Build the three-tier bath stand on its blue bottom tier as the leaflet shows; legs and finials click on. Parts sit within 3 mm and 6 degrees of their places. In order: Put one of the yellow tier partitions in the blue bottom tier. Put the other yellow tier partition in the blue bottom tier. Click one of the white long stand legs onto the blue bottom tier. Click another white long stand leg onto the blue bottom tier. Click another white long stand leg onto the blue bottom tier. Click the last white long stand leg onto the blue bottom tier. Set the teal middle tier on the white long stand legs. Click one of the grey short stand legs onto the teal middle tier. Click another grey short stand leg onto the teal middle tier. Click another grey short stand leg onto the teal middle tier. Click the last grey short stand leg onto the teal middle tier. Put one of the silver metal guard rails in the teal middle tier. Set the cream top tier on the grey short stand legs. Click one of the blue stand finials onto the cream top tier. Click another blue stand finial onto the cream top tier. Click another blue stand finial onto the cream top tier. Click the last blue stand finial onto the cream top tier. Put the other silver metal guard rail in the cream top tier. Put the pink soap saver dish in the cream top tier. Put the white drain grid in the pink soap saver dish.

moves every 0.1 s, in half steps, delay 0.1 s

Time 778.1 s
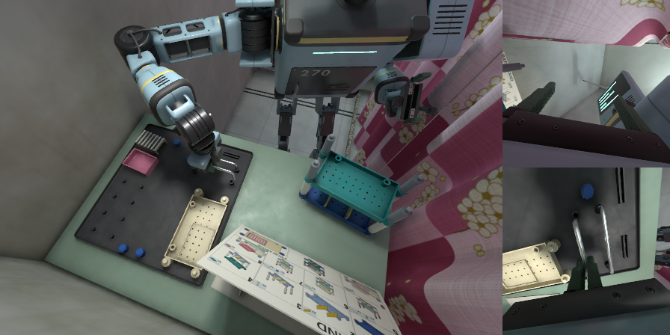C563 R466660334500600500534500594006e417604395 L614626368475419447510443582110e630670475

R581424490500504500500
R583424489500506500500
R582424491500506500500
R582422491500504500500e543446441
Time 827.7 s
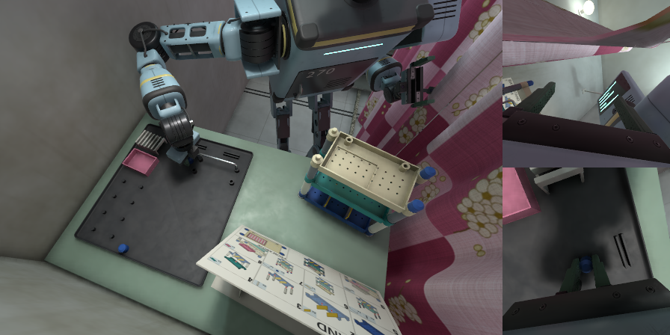C563 R437680351488599507548500588022e416617419 L625626384488419443492443582110e616670492

R509436497502498499500e498500494
R534428488502488499500e495496474
R560428478500478500500e494494451
R578436474500472500500
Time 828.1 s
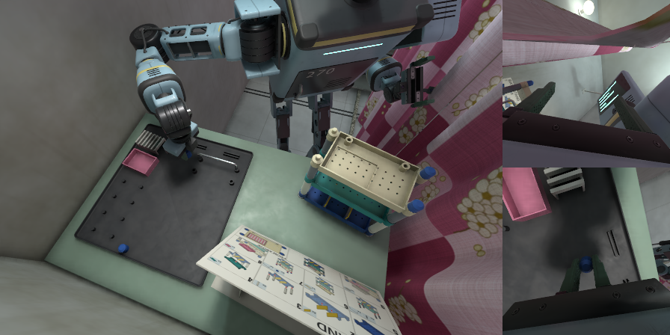C563 R442666349488599506543500590022e416617414 L625626384488419443492443582110e616670492

R587444471502468499500
R591448469502466499500
R591448469499466498500
R592448471499468498500
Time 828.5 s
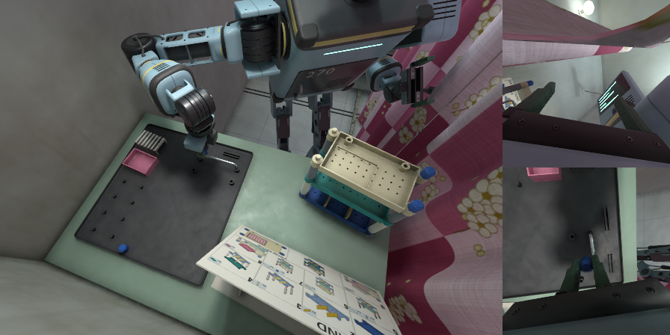C563 R461653343486599503520500598022e416611395 L625626384488419443492443582110e616670492

R592448471500468500500
R591448469500466500500
R593448469499466498500e544454405
R593448471499468498500e553448408
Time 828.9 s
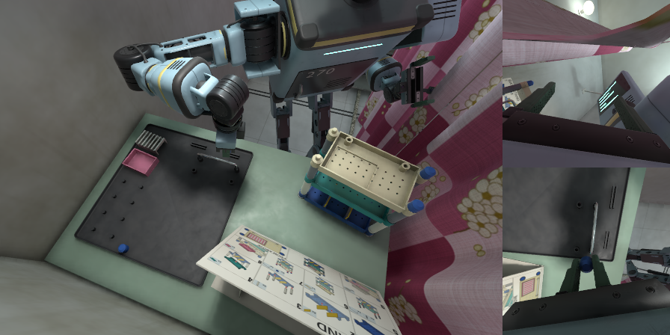C563 R481642337486599499495500600022e424602372 L625626384488419443492443582110e616670492

R592448471500468500500
R592448471502466499500
R591446469499466498500
R591448469499466498500
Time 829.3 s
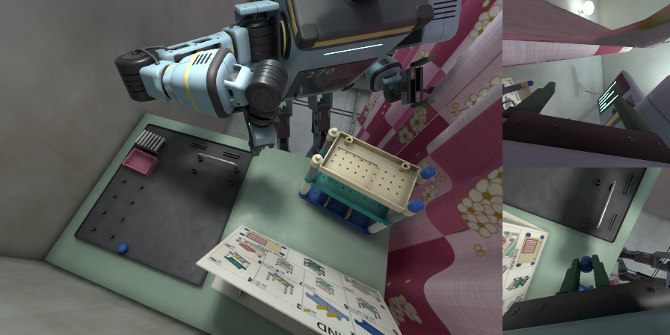C563 R501631331486599496470499595022e438592354 L625626384488419443492443582110e616670492

R591450469500466500500e575444447
R591450469500466500500e577436459
R592452471497468499500e579444465
R580466475497472499500
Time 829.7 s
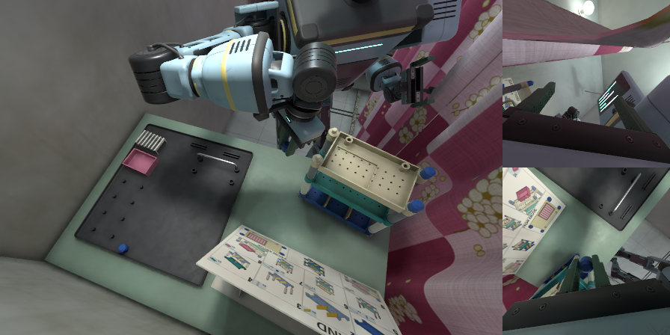C563 R521619325488599493447499585022e456579344 L625626384488419443492443582110e616670492

R564482478499476498500
R543496483500484500500
R528502490500490500500
R513504496
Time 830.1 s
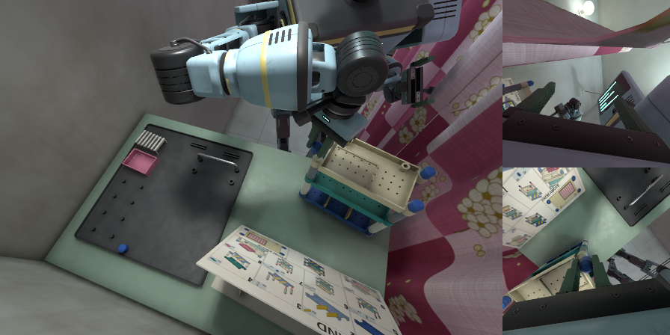C563 R534616321489599491434500575022e465577339 L625626384488419443492443582110e616670492

R506502498499498498500
hold
hold
hold
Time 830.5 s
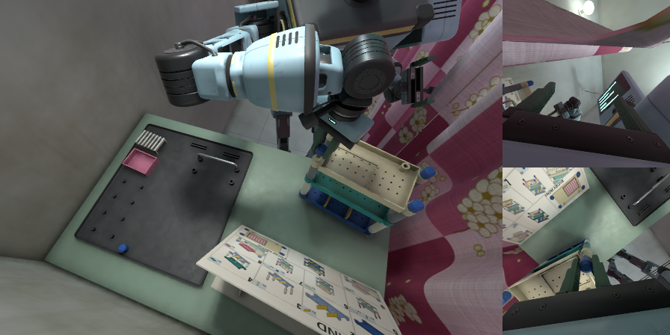C563 R535616320490599491433500574022e465578339 L625626384488419443492443582110e616670492

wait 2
R497508497499500503500
R496516495
R499520496498500501500
R499520498
